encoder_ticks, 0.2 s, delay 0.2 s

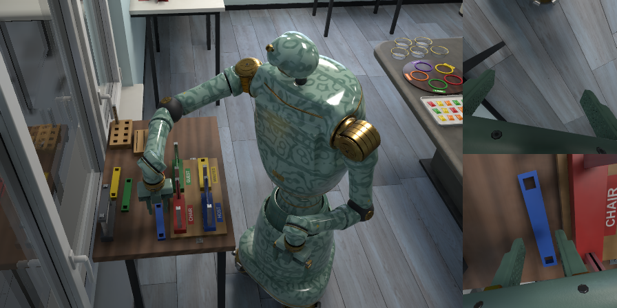R joints 84 25 -76 76 110 -113 27, 586 -149 848, 0 0 -100, -86 52 0, 39. L joints -3 9 -7 125 61 -140 76, 318 234 685, 0 0 -100, -18 98 0, 110. Torso joints 256. Base. Camera 1097 775 2029, -50 -55 -67, -75 66 2
3004,2330,1185,2909,3304,762,2352,39,2010,2151,1964,3467,2739,457,2911,110,256,0,0,2048

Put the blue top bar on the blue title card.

2980,2324,1186,2896,3272,786,2326,39,2010,2151,1963,3467,2739,458,2911,110,256,0,0,2048
